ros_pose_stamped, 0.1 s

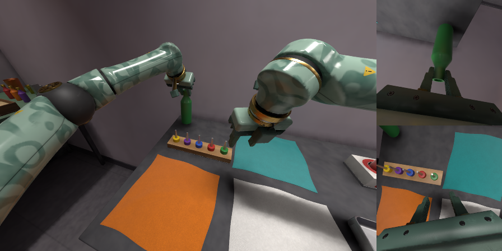R 518 -80 994, 33 8 -94, 24 -97 0, 49. L 784 142 1028, 63 -11 -77, 17 98 0, 27. Base. Camera 225 17 1235, 81 16 -57, 20 -98 0
right_pose: {position: {x: 0.5184, y: -0.0797, z: 0.9937}, orientation: {x: -0.977, y: -0.121, z: -0.173, w: 0.021}}
right_gripper: {position: 0.0487}
left_pose: {position: {x: 0.7843, y: 0.1415, z: 1.0284}, orientation: {x: 0.083, y: 0.936, z: -0.028, w: 0.341}}
left_gripper: {position: 0.0265}
base: {forward: 0.0000, left: 0.0000, turn_left: 0.000}

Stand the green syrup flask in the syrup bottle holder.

right_pose: {position: {x: 0.5182, y: -0.0797, z: 0.9938}, orientation: {x: -0.977, y: -0.121, z: -0.173, w: 0.021}}
left_pose: {position: {x: 0.7820, y: 0.1440, z: 1.0335}, orientation: {x: 0.083, y: 0.936, z: -0.028, w: 0.342}}
left_gripper: {position: 0.0008}
